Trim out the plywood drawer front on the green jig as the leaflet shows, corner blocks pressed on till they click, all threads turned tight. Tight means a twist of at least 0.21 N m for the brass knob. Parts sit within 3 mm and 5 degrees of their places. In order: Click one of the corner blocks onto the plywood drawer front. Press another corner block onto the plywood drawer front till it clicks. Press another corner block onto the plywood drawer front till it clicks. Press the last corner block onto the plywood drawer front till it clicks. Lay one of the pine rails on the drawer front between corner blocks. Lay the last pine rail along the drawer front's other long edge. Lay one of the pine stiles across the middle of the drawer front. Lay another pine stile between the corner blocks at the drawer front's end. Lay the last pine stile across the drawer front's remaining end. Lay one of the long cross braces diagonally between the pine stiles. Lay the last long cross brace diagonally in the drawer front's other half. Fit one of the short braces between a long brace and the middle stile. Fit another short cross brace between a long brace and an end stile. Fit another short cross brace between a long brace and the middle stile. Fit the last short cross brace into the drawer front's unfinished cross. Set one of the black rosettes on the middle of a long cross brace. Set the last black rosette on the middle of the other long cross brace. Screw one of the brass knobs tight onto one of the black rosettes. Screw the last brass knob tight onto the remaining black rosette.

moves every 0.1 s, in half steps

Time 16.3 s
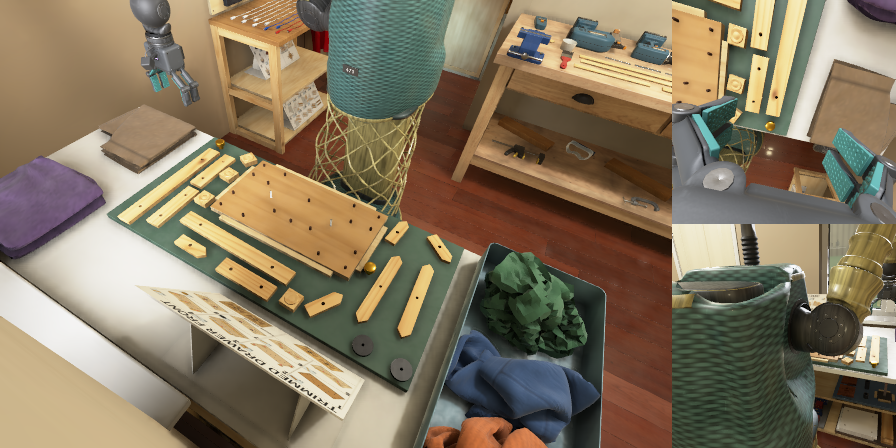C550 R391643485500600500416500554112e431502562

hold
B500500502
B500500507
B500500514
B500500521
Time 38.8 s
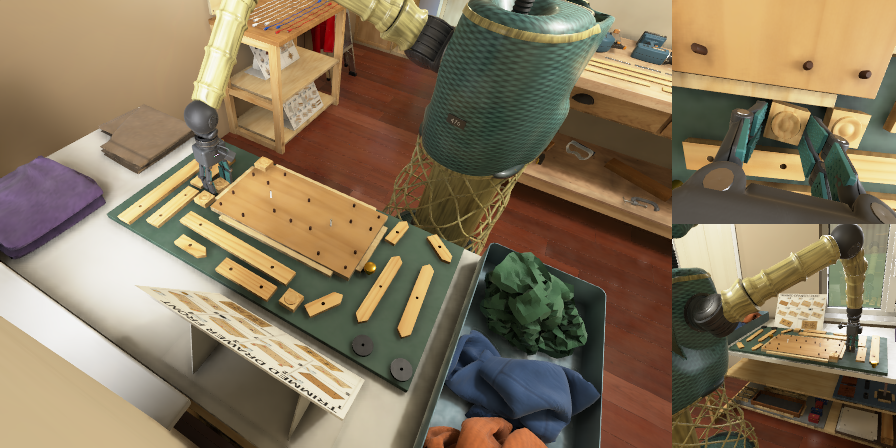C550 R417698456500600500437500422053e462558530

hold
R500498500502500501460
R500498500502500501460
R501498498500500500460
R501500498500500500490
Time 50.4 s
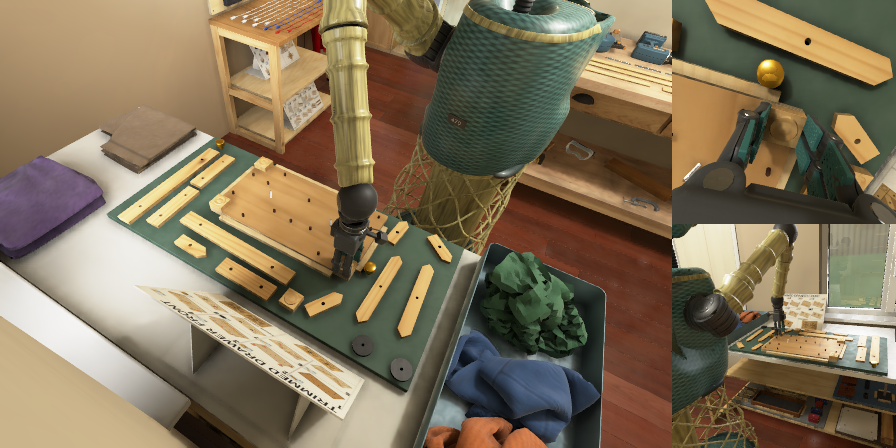C550 R517692377499600499450499413044e506541453

R500526500
hold
R500524500
hold
hold
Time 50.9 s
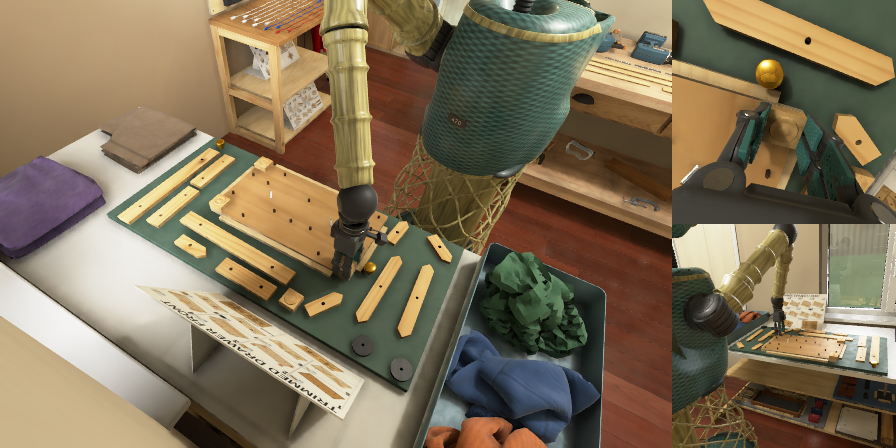C550 R517692377499600499450499413044e506542452

R500508500
R500498500
R500496500
R500494500
hold
hold
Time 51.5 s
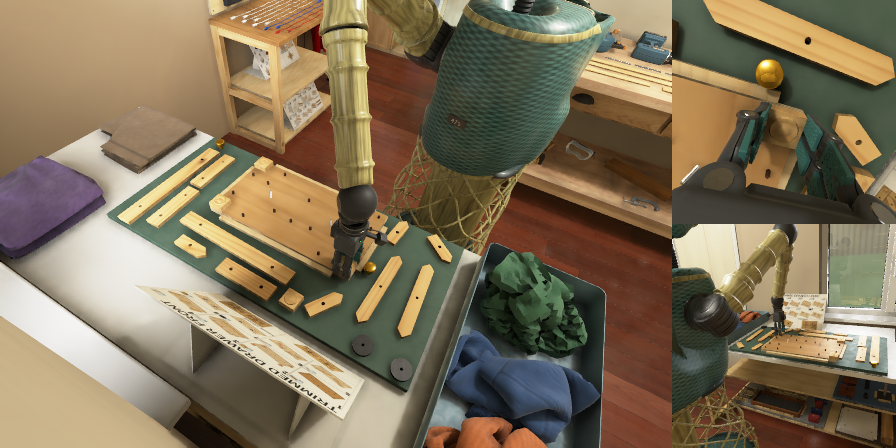C550 R517692377499600499450499413044e506541452

R500494500500500500510
R500494500500500500509
hold
hold
R500490500
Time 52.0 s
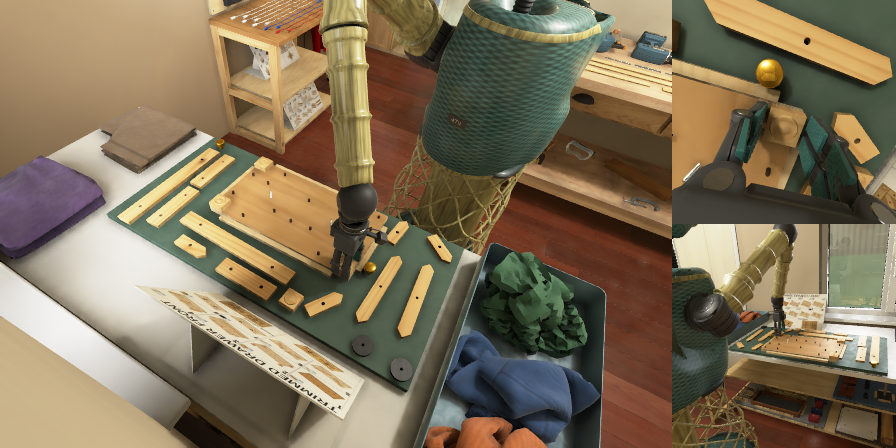C550 R517692377499600500450499413053e506541453

R498468499
R482454487
R456460469
R433476453501502498500
R421490445501504498500e461544500
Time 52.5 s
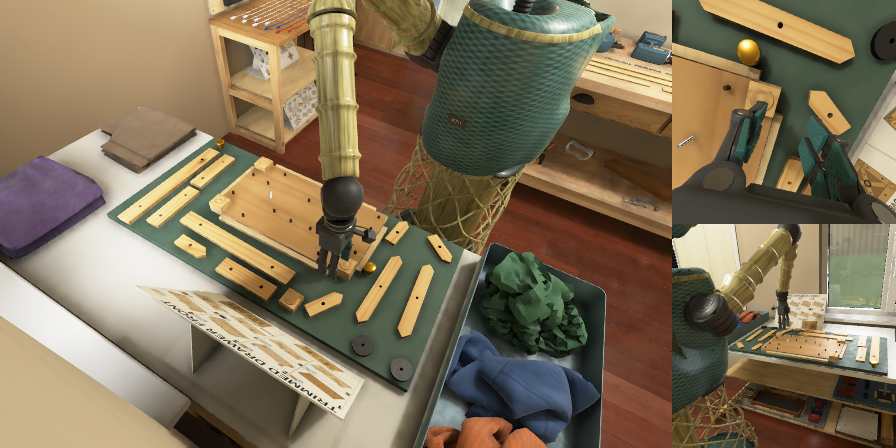C550 R508683371500600500450500414053e502541457

R417498441e464552492
R417502441500502500500e470554486
R421508445499504502500e475554483
R431520452
R448530466499502502500
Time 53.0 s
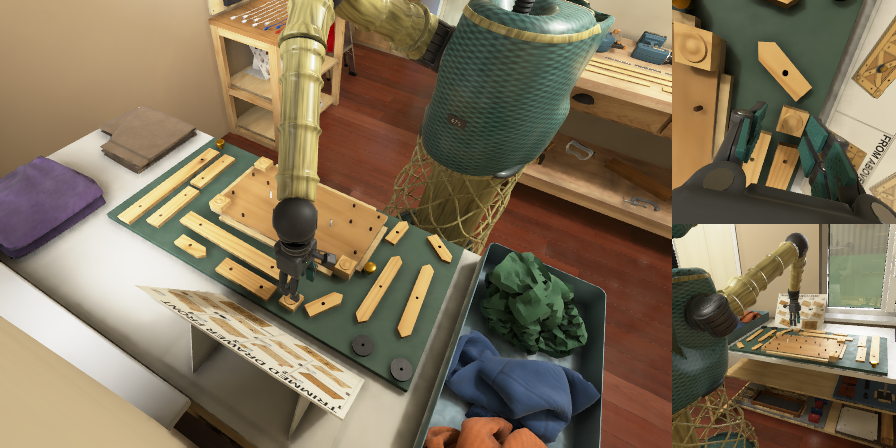C550 R485685355500600500447500415053e494556453

R471536479
R490528490
R500514497
hold
hold
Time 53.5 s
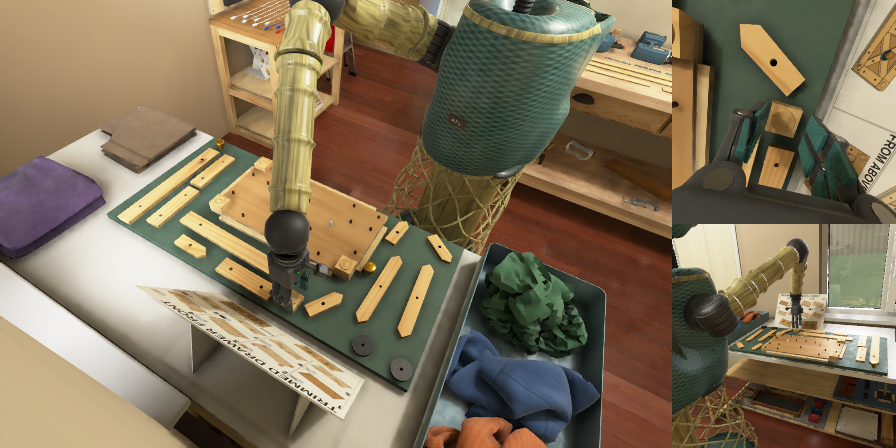C550 R482690353500600500447500415053e493562450

hold
R499516502
R499530502
R500536500
R500530500
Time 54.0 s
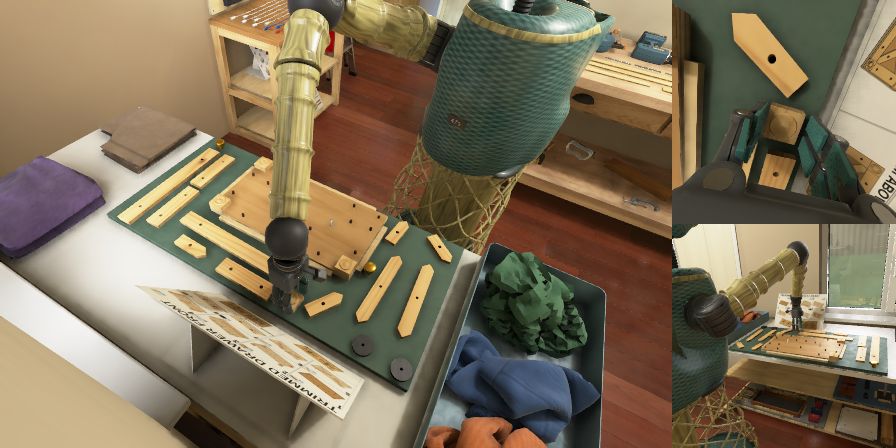C550 R482696354500600500447500415053e492565449

R502518501
R502508501
hold
hold
hold
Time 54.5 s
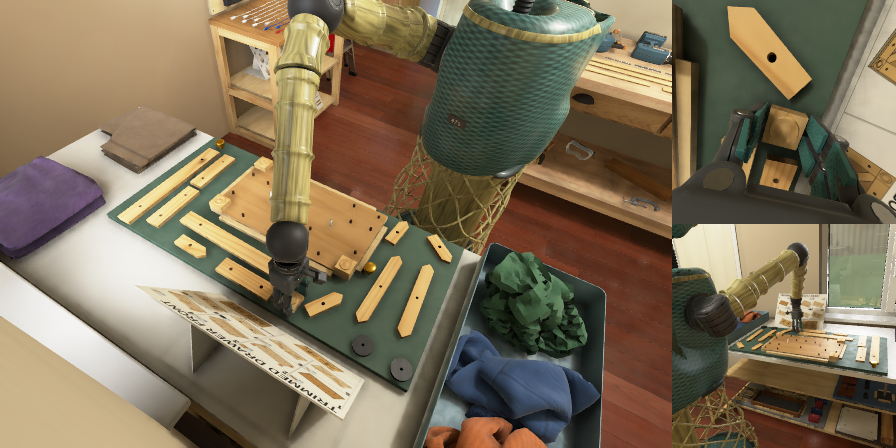C550 R482698354500600500447500415053e492566448

R501500498500500500460
R501500498500500500460
R500500500500500500460
R500500500500500500490
R500486500500500500490
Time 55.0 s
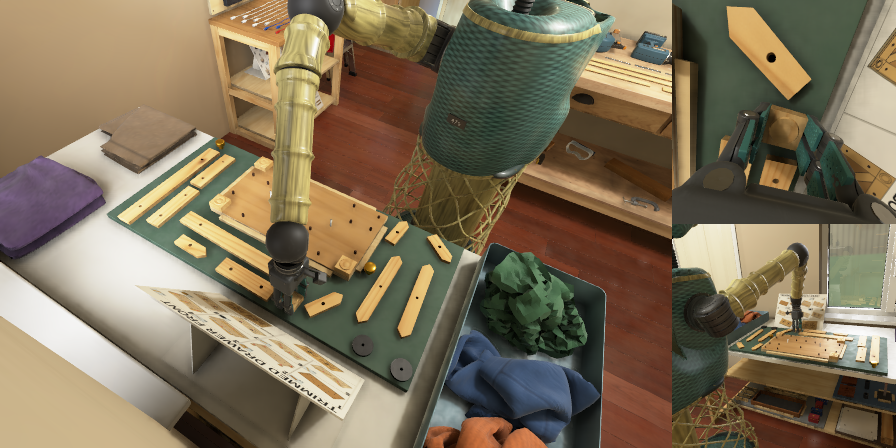C550 R482698354500600500447500415044e492567448

R502464501500500500490
R507442507
R516426519
R531432536e506436536
R550454557e508434540
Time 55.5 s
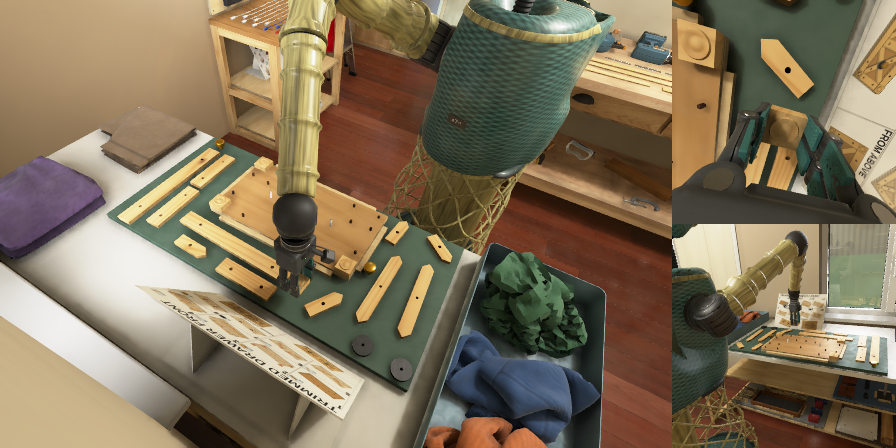C550 R485683358500600499447499415044e494554454

R561476573502498501500e514434539
R565492578
R568498580
R568500580501498498500
R568500580
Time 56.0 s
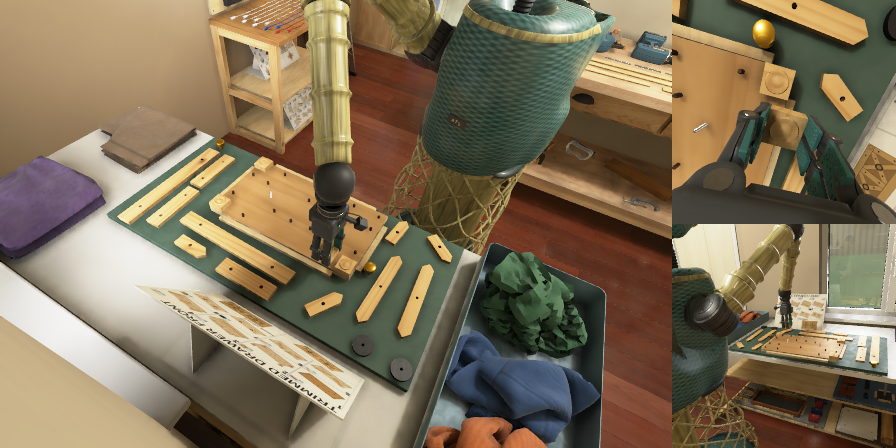C550 R505680380499600499448499415044e500537463

R568500580
R570500578503498500500
R570502578e530460516
R568502580e531462515
R567500579501498498500e541460512
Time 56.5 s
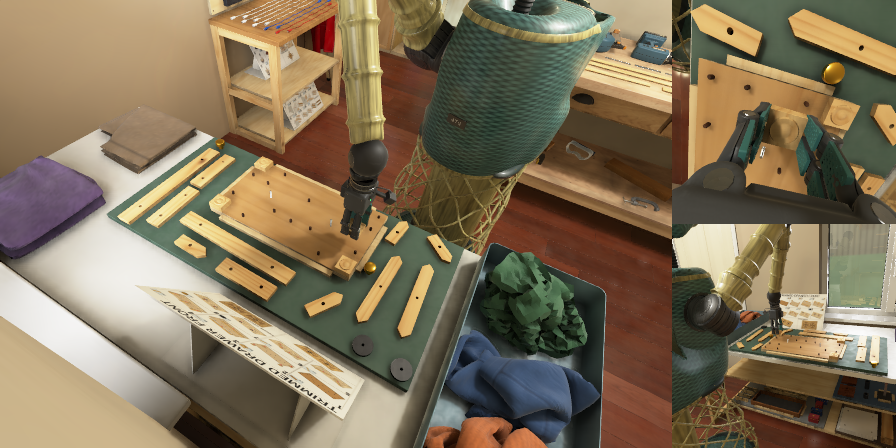C550 R524680402499600499449499414044e510524468

R568500577
R570502578
R563506574
R556516566
R541526549501498498500
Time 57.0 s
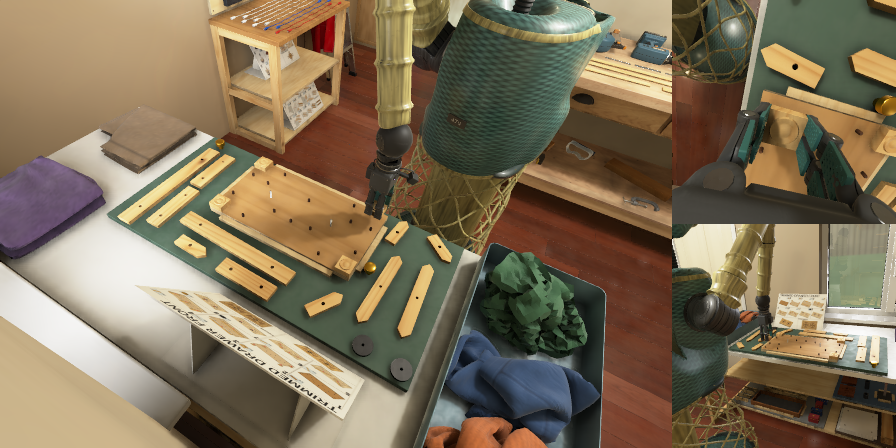C550 R541683421499600500450499413044e527514466

R525534527
R512528511
hold
R500502503
hold
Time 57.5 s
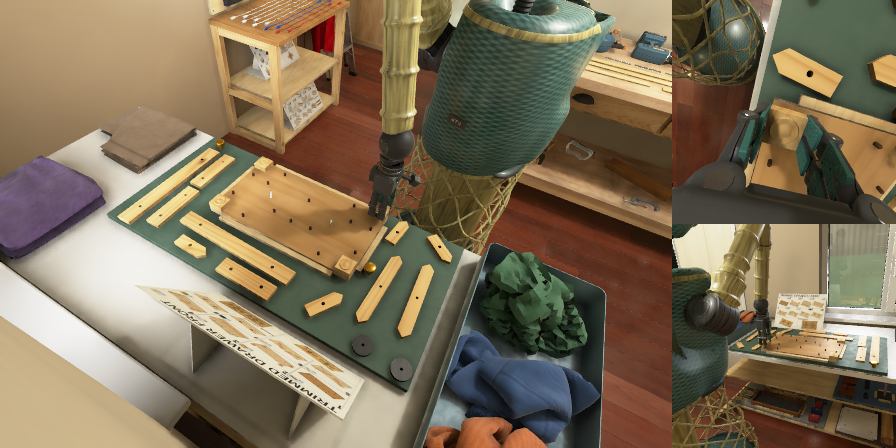C550 R543687424500600500451500413044e532516460

R500500500
R501504498
R501514498
R500522500
R500522500
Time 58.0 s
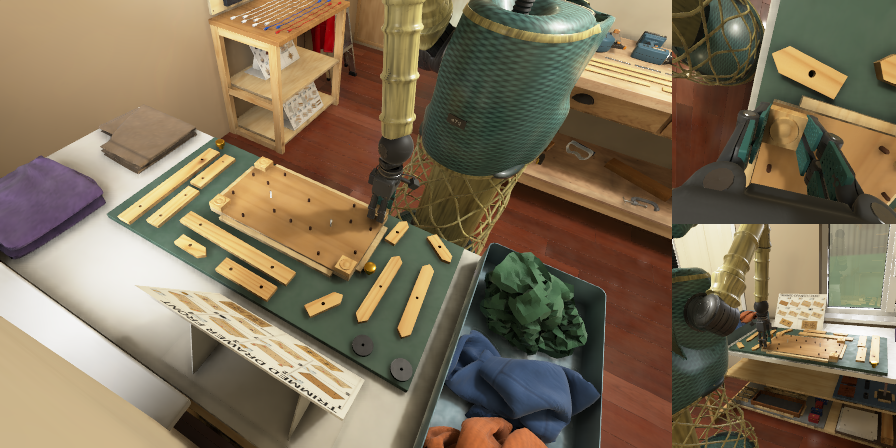C550 R543691423500600500450500413044e533518457

R501518498
R502518501
R500520500
R500520500
R500522500
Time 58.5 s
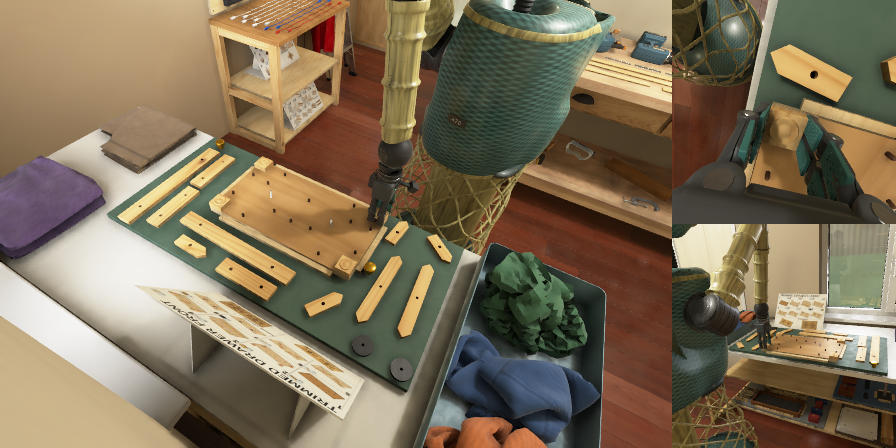C550 R544694423500600499451499413045e536520453

R500522500
R500520500500500500500
hold
hold
R500504500
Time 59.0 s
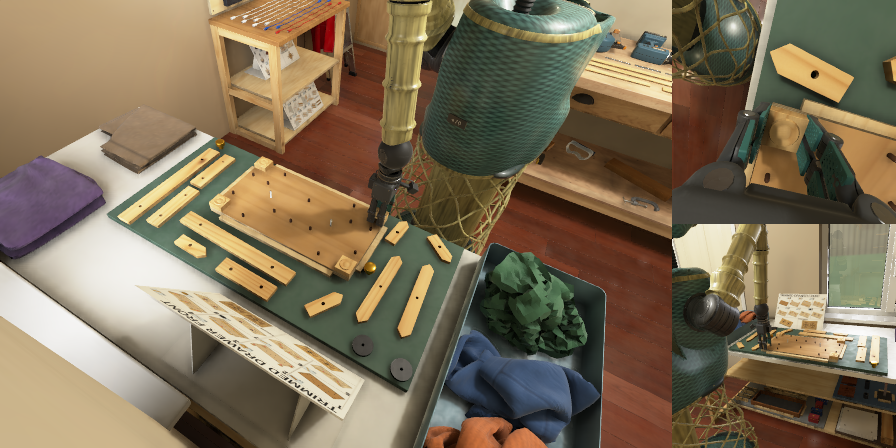C550 R544694423499600499450499413044e537520452

R500496500
R500494500
hold
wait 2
R500494500500500500510
R500494500500500500509
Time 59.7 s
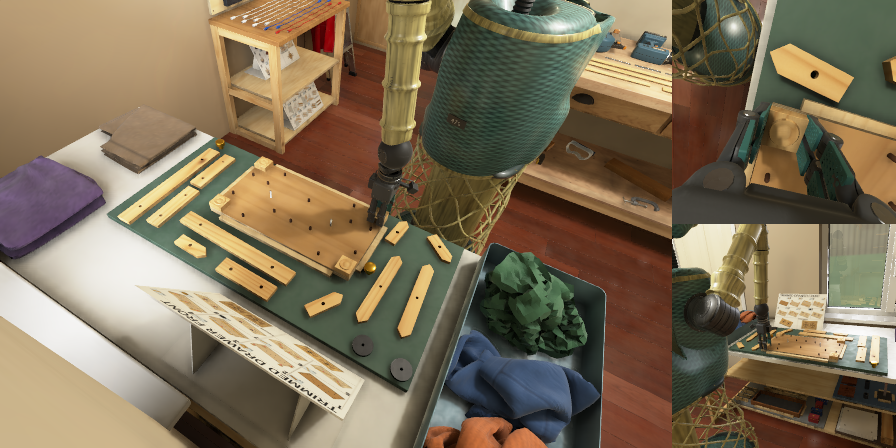C550 R544694423500600499450499413045e536520452

hold
hold
R499490502
R497466500
R478452507500506500500
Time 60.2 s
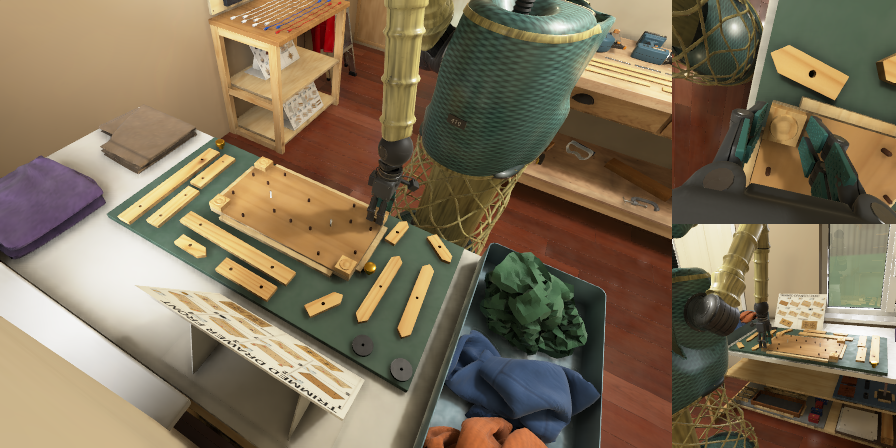C550 R543690423500600500450499413053e534517457

R447452516500516500500
R421468522500524500500
R406486526500528500500
R400496527500528500500e430506558
R397498528500530500500
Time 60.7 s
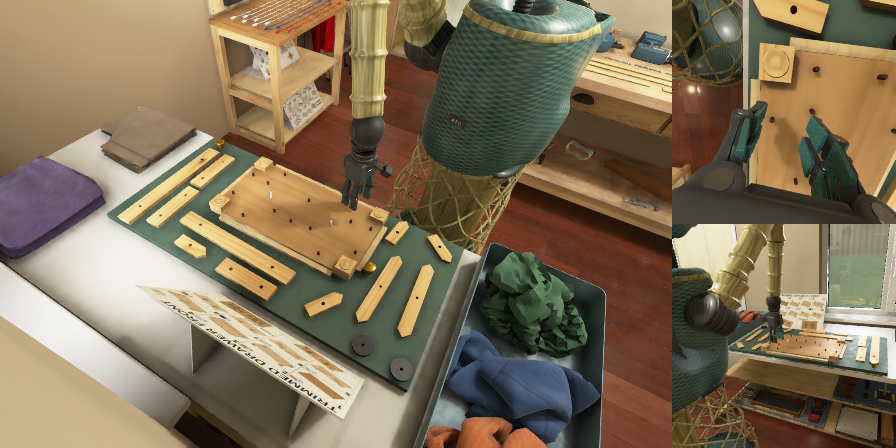C550 R522683430500600499433499426053e517514476

R396500530502530501500
R398500531502530501500
R397500528502530501500
R397500528499530502500
R396500530499530502500
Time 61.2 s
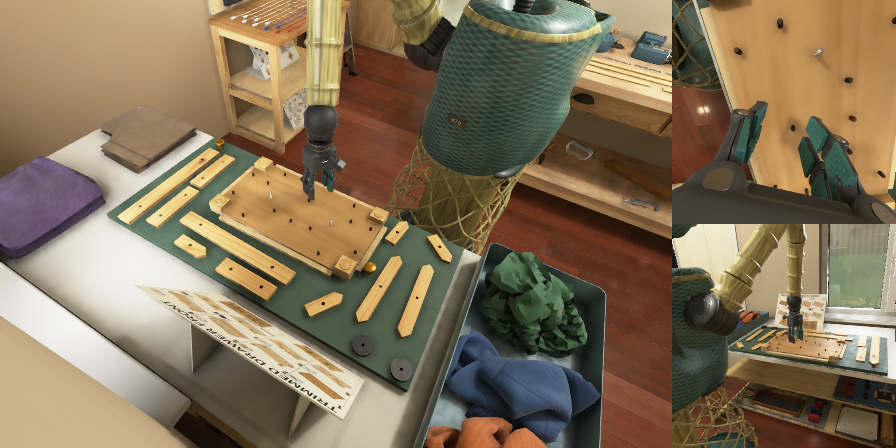C550 R494683438500600500415500448053e501518492

R397498528500530503500
R397500528502530501500
R397500528502530501500
R396500530502530501500
R397498528500530503500e466522542
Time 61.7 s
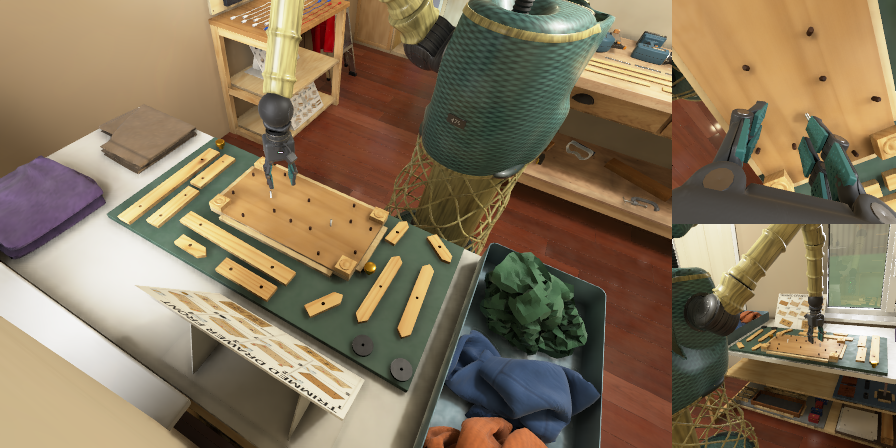C550 R465683447501600500403501474053e490523505

R397498528499530502500e467524540
R399498529499530502500e470524533
R397498528500528503500
R397500528502528501500
R398500526502530501500
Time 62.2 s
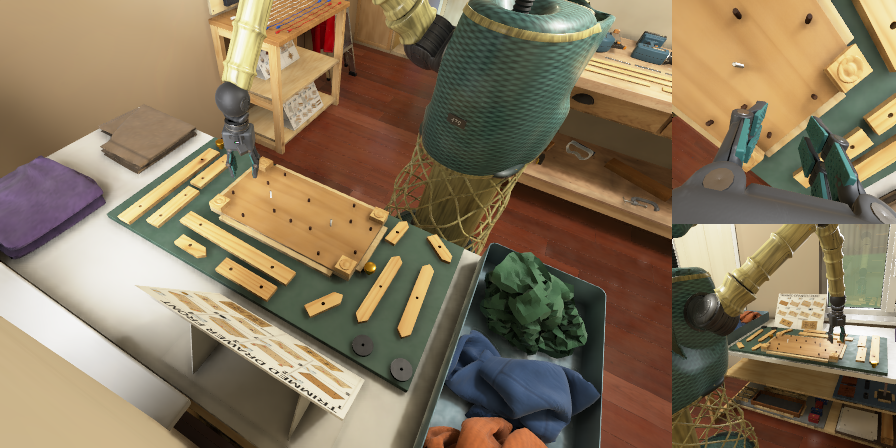C550 R437683455500600500400500502053e480531516

R397498528499530502500
R399500529499530502500
R399500529502530501500
R397498528502530501500
R398500526500530503500e473542510
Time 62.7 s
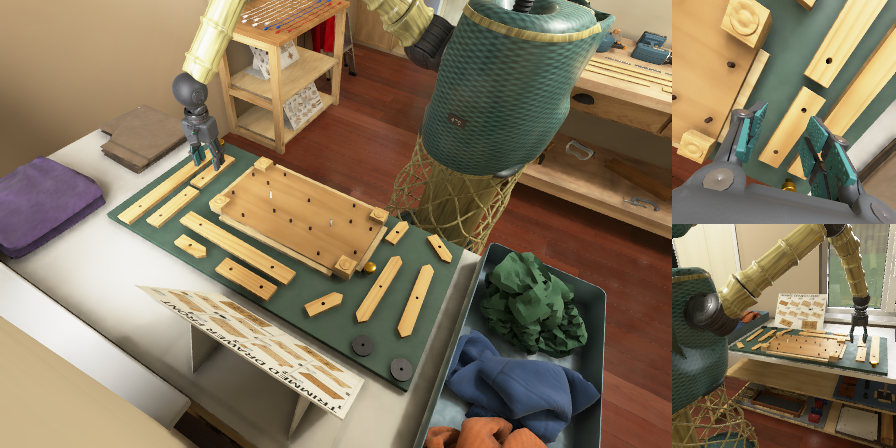C550 R409683463501600500405501530053e473540520

R406508526499528502500e471546509
R417518525499524502500e471548499
R436528518500518503500
R464536509500510503500
R486528502
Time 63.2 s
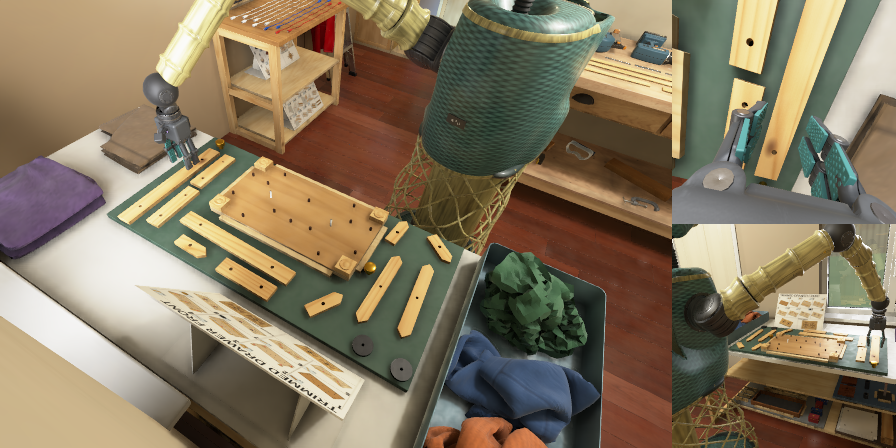C550 R389689469500600500413500549053e465553520

hold
hold
R504498498500502500500
hold
R500500500500500500500
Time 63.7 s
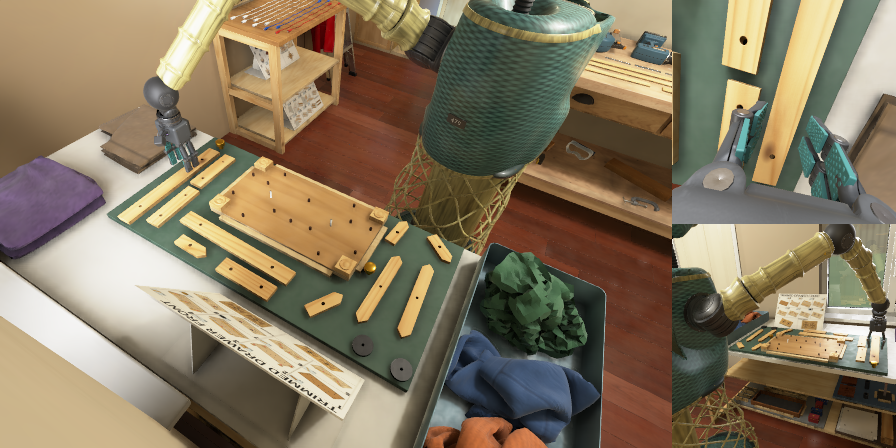C550 R388691469500600500413500549053e465554519

R500508500
R501526498
R501538498
R501536498
R503526500
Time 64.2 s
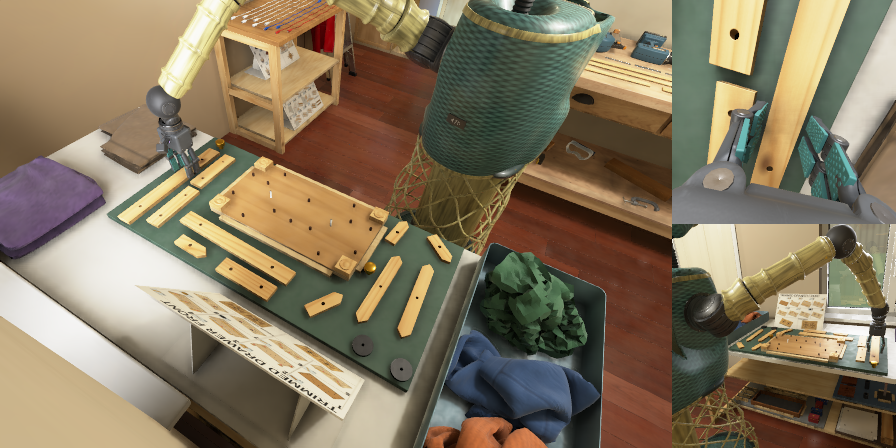C550 R388698469500600500413500549053e463558517

R503514500
R501506498
hold
hold
R502500501
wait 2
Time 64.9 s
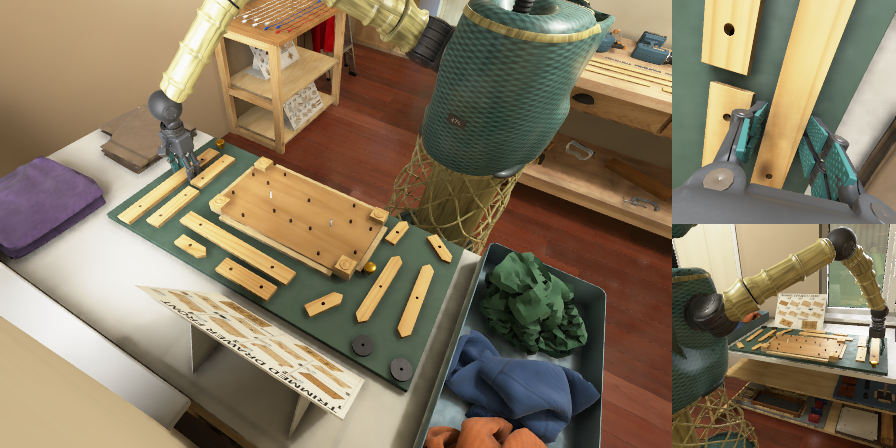C550 R388700469500600500413500549053e462560517

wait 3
R503500500500500500490
R503500500500500500490
R503500500500500500460
R502500501500500500490
R502500501500500500490
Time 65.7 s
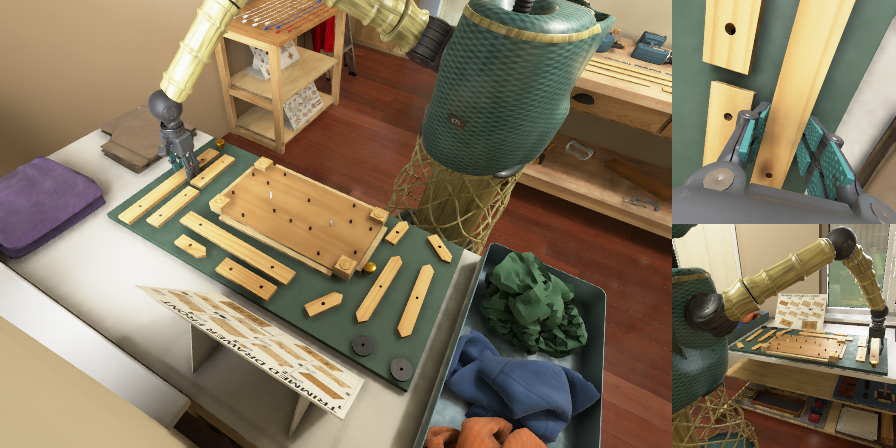C550 R389700469500600500413500549045e462559517

R500500500500500500490
R501488498
R503464500
R511436498500496500500
R531416495500486500500
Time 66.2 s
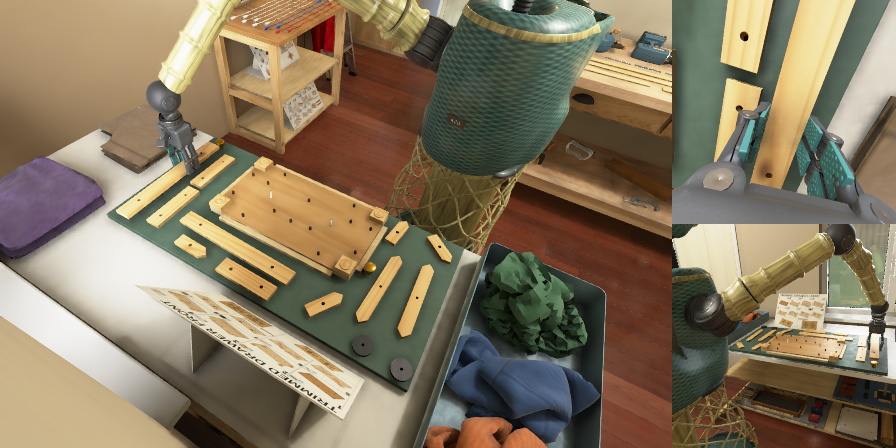C550 R389693469500600500412500548044e464555518

R553424494500476500500
R571454493500468500500
R579482492500464500500
R582494492500462500500e518468523
R583498490500462500500
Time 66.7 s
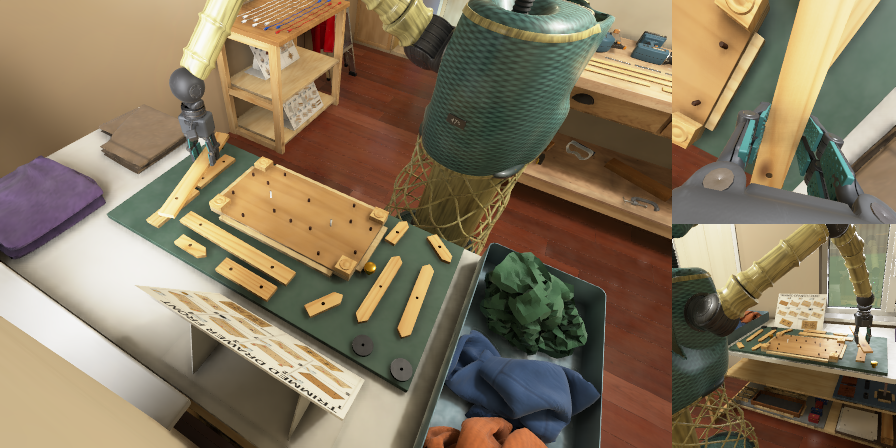C550 R410682467499600500401499516044e472540525

R583498490498462499500
R583498490498462499500
R583498490498462499500
R582498492500462500500
R583498490500462500500
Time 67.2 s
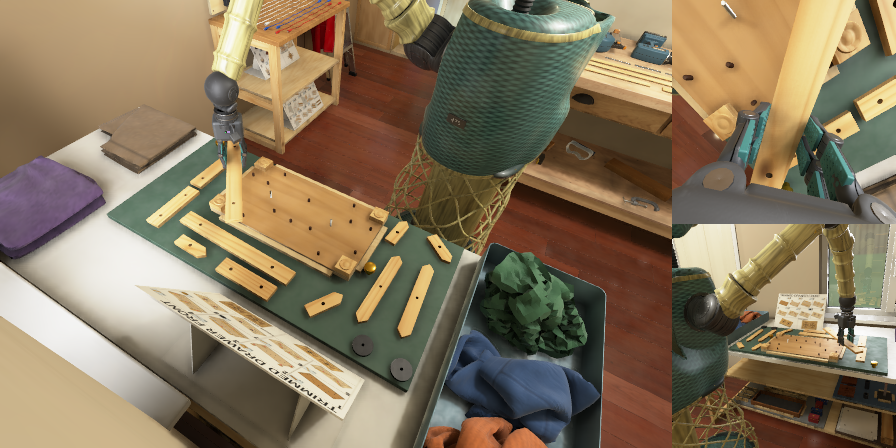C550 R432682464499600499402499480044e478533527

R583498490500462497500
R585498491500462497500
R582500492498462499500e511486508
R582498492498462499500e511488505
R583498490500462497500e512488501
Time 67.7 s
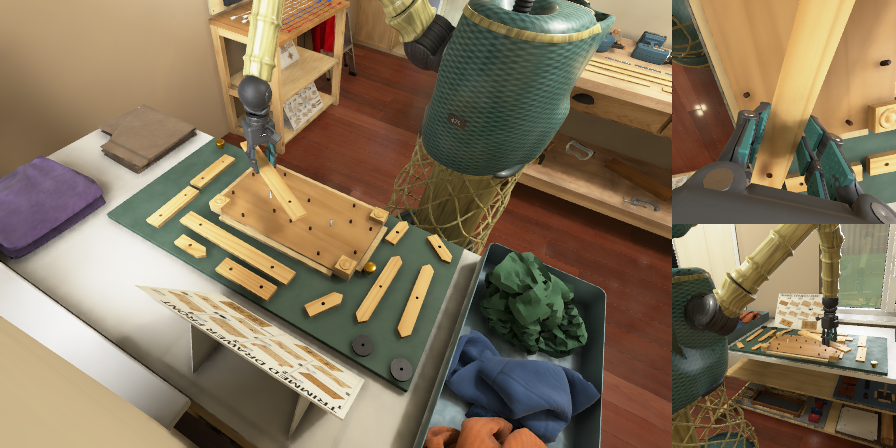C550 R455682462500600498416499446044e482527528

R583500490498462499500e512488496
R582500492498464499500e512488494
R582500492500464497500e511488491
R580502490500464497500e509492484
R575508491501466498500e505496479
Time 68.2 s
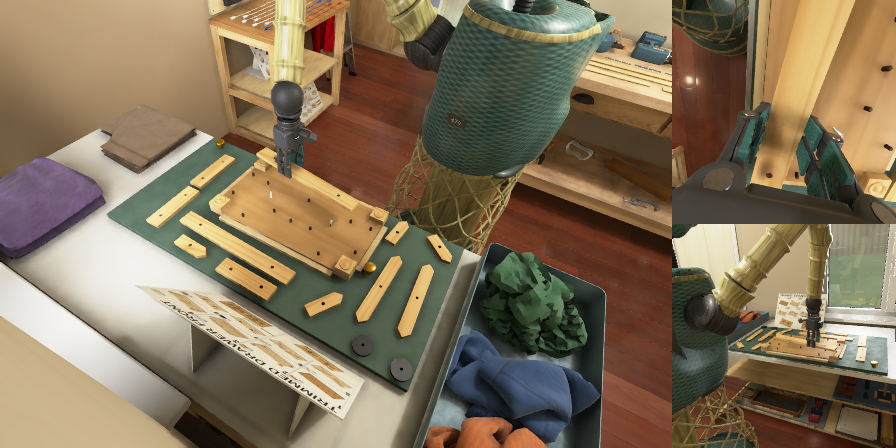C550 R477683459502600498440500420044e486523524

R559516493500472500500e501502474
R541526494498482499500e497508469
R523522499500490497500e496508478
R510510500e496506492
Re496502502
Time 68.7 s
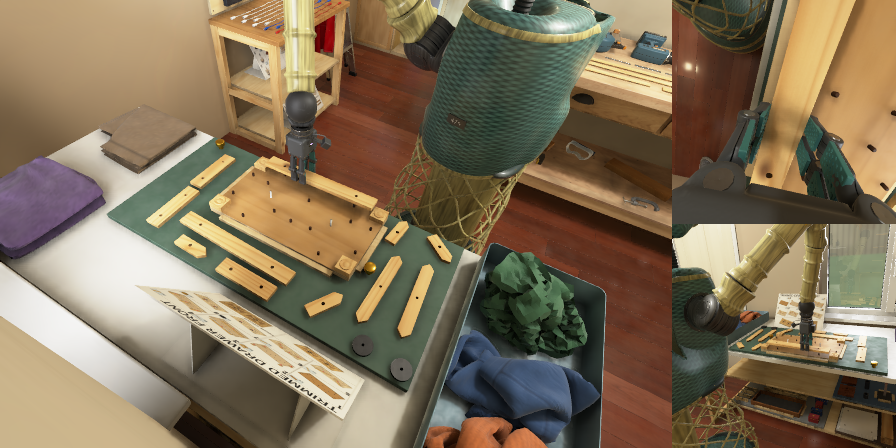C550 R485687458502600499450500413044e486524516

hold
hold
hold
hold
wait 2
R498506499
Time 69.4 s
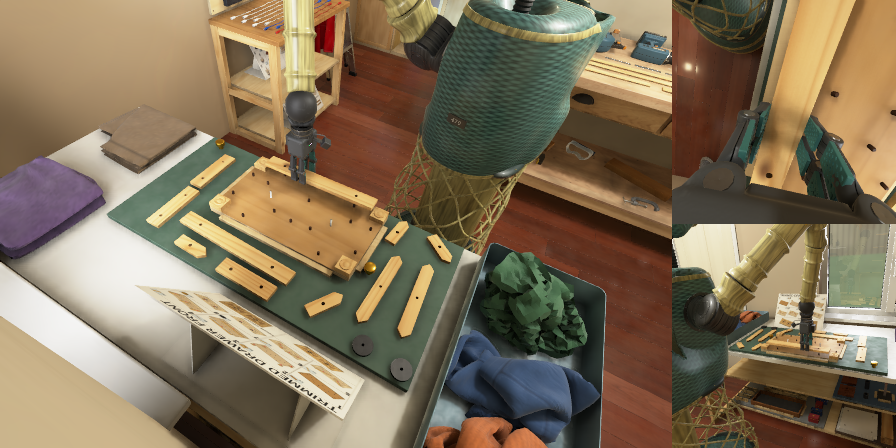C550 R485687458502600499450500413044e486524517

R498512499
R500514500
R500514500
R497510500
R496504502
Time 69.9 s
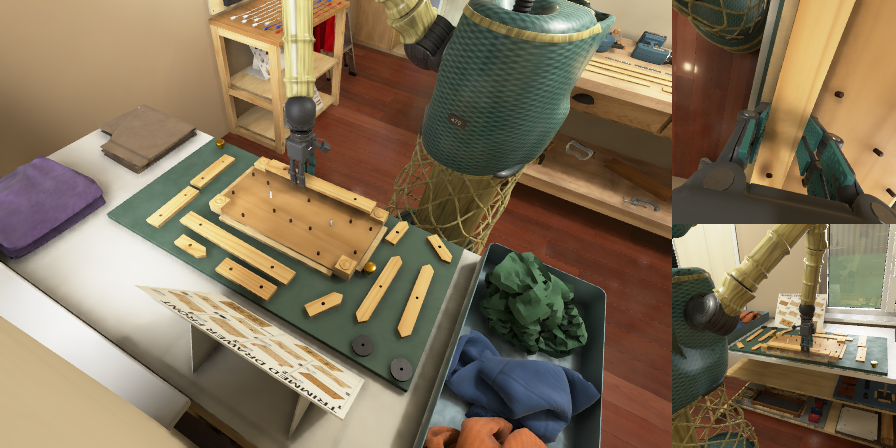C550 R484691458503600499450500413044e485526513

R496504502500500503500
R499508502501500506500
R502514501502500504500
R504518501
R503516502
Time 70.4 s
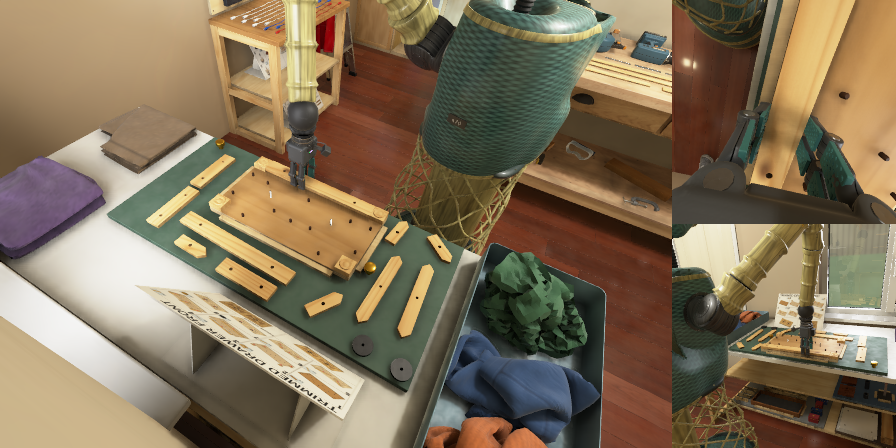C550 R484694458500600500450500413044e487525505

R502510501
hold
hold
R502502501
hold
R502502501500500500510
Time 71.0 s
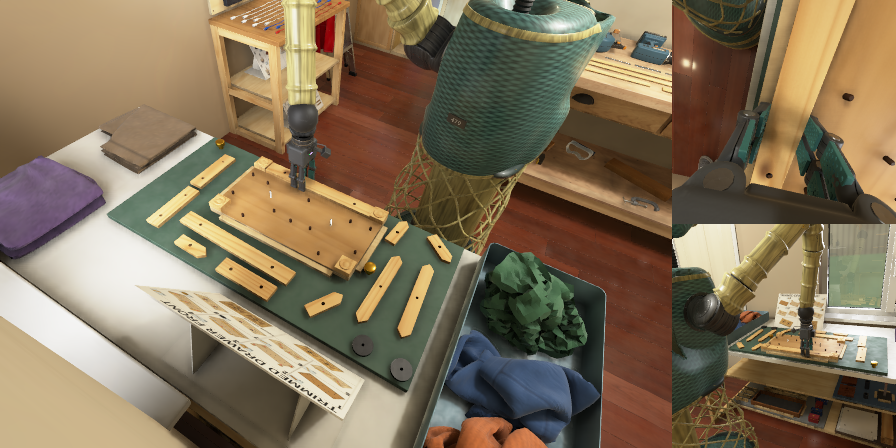C550 R484695458500600500450500413044e487526504

R502502501500500500508
hold
hold
R500496500
R500476500
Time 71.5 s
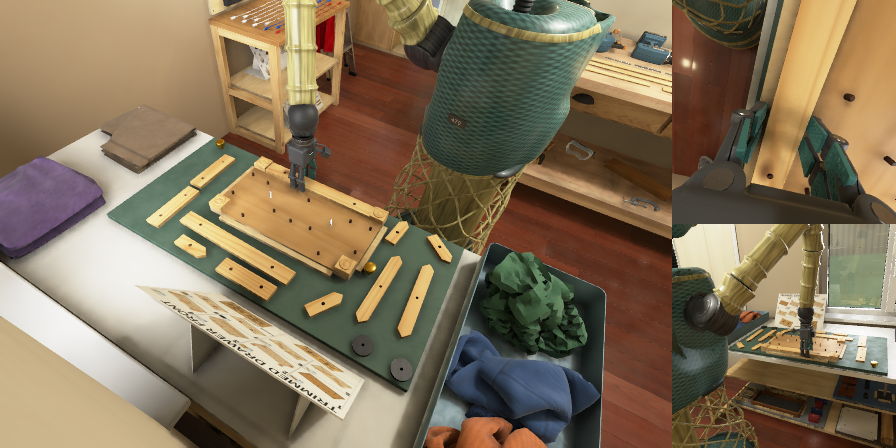C550 R484695458500600500450500413053e487526504

R496452495
R477442477
R456446455
R436468435500502500500e472526526
R425488425e464540502
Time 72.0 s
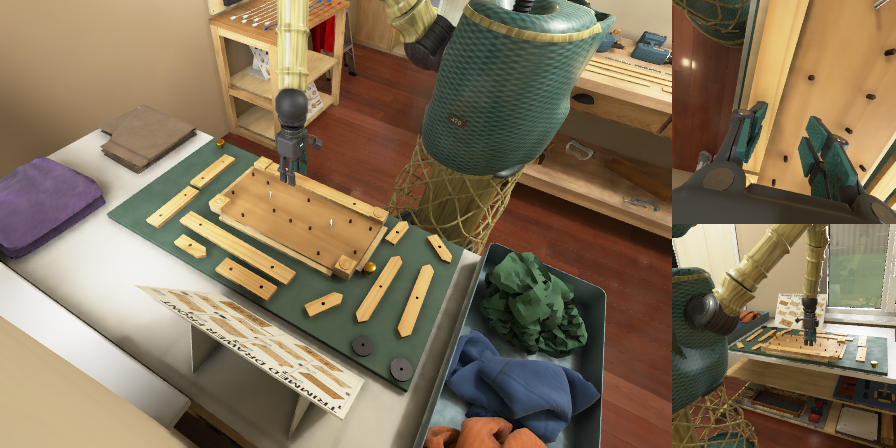C550 R475683449500600499450500414053e484526517

R422500423500502500500e465546480
R422500423e467546470
R423500421e470546467
R423500421499502502500e472548463
R423500421e476548461
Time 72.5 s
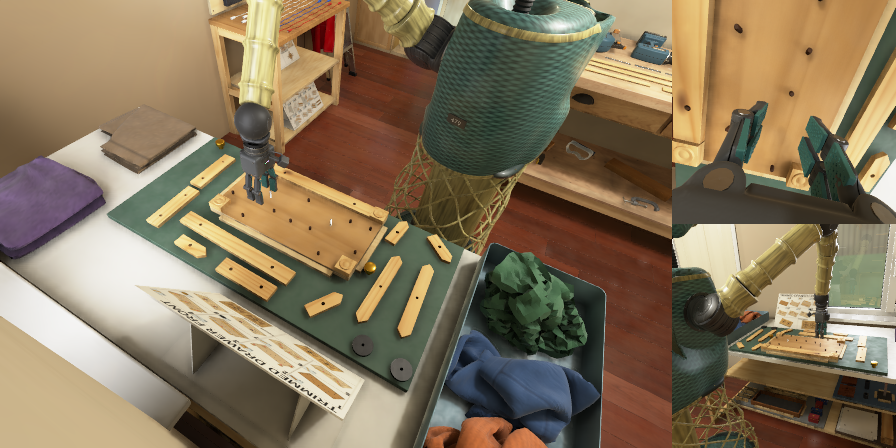C550 R454683429501600500448501414053e475539510

R422500420499502502500
R423502421
R424504424499502502500
R432512430
R442524440
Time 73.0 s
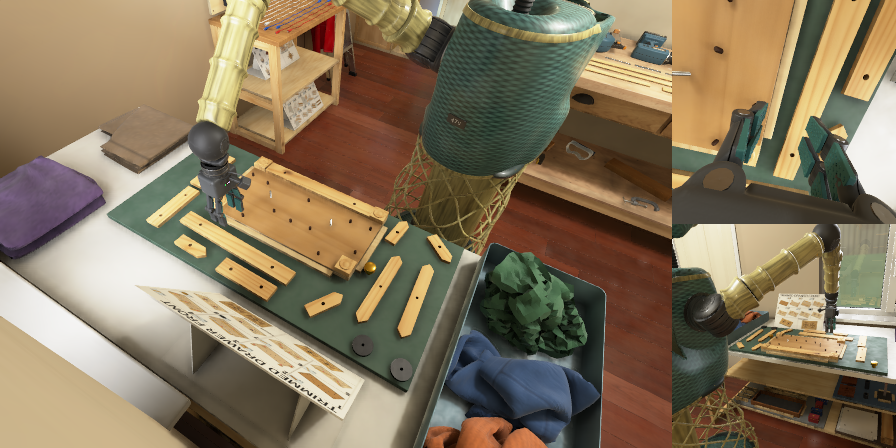C550 R433684409501600501447501415053e470553496

R462534461
R481536479
R495522494
hold
hold
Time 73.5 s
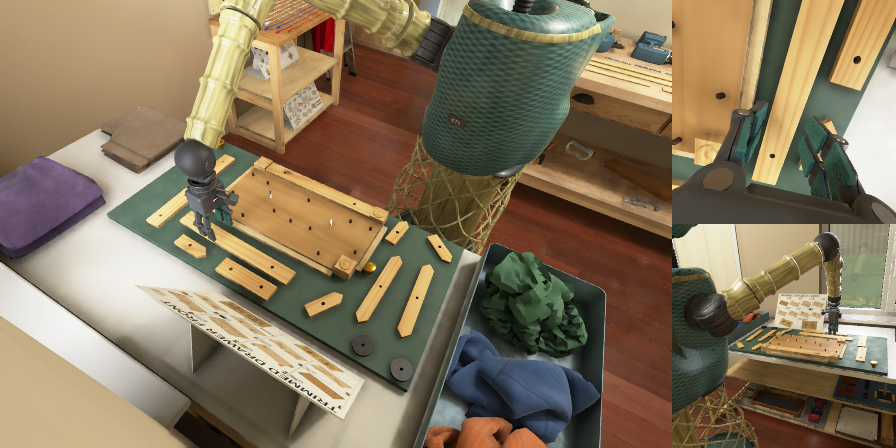C550 R427690403500600500447500415053e468561490

hold
hold
R501518498
R501536498e491524491
R501542498e491528491
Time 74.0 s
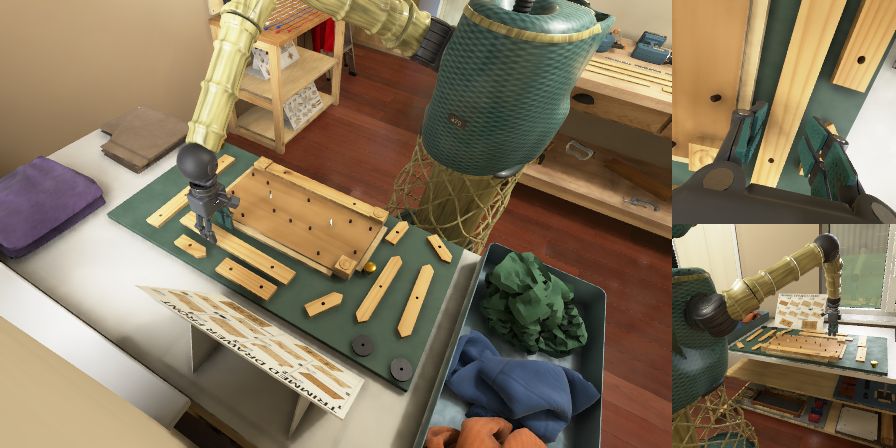C550 R428694403500600500447500415053e468563489

R500534500e494522491
R500522500e497514493
R501510498e499506494
R503504500e498502499
hold
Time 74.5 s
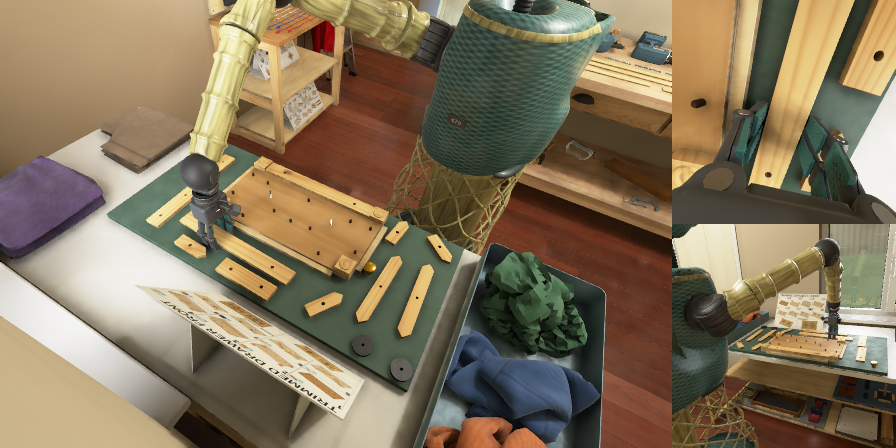C550 R427700403500600500447500415053e467566488

hold
hold
R500498500500502500460
R500500500500502500460
R500500500500500500460
